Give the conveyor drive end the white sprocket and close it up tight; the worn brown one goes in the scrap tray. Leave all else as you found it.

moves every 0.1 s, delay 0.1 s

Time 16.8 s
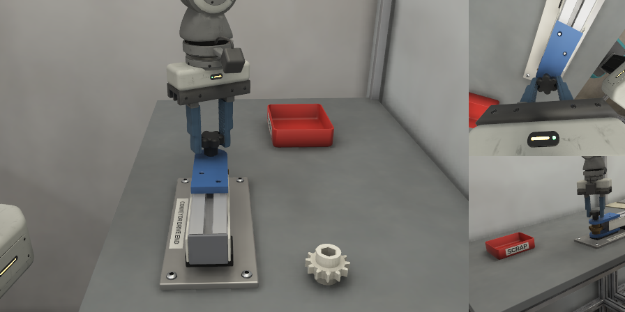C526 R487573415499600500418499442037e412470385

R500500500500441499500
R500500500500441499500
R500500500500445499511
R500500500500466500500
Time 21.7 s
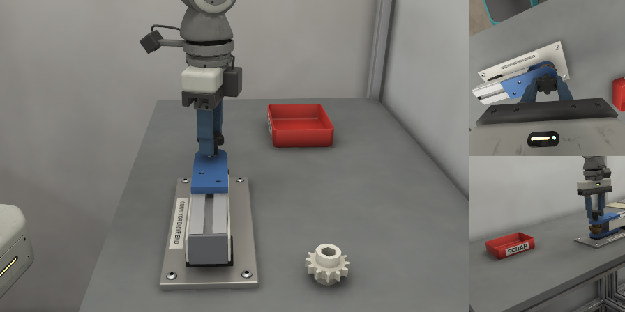C526 R488573415499600500512500599037e412470385

R499500500500441500500
R499500500500441499500
R499500500500442499500
R499500500499442499500
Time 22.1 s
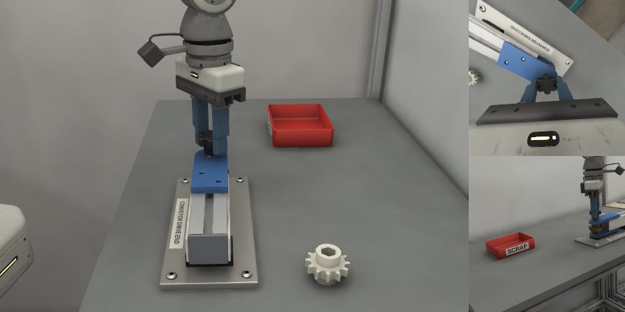C526 R488573415499600500431500572037e412470385

R499500500499442499500
R500500500500442499500
R500500500500441499500
R500500500500441499500
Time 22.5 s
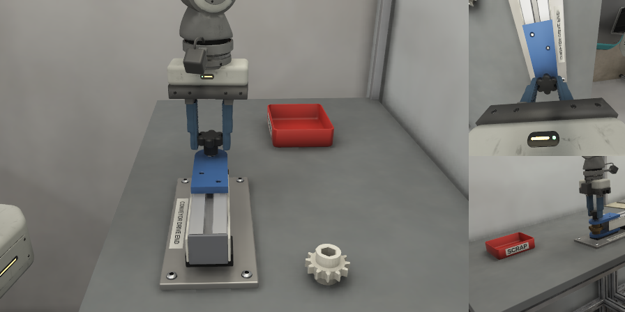C526 R487573415499600500400499493037e412470385

R500500500500442499500
R500500500500442499500
R500500500500442499500
R500500500500442499500
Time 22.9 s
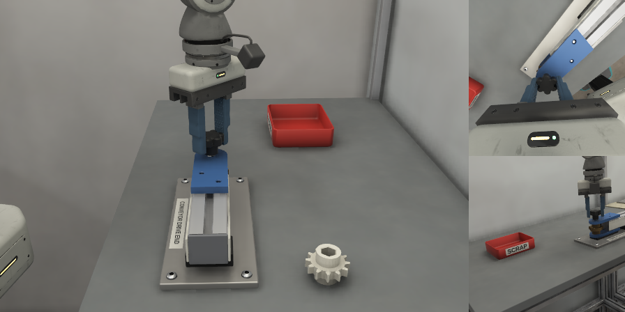C526 R487573415500600500442500419037e412470385

R500500500500445500511
R500500500500466500500
R500500500500488499500
hold
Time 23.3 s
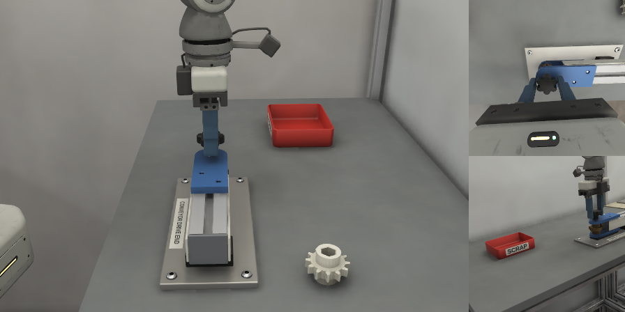C526 R487573415500600500512500401048e412470385

hold
hold
R500499500501525500500
R500499500501550500500
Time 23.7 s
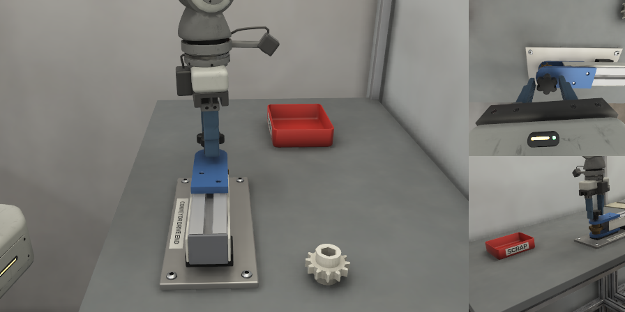C526 R487573415501600500512500401048e412469385

R500500500500559500500
R500500500500559500500
R500500500500559500500
R500500500501559500500
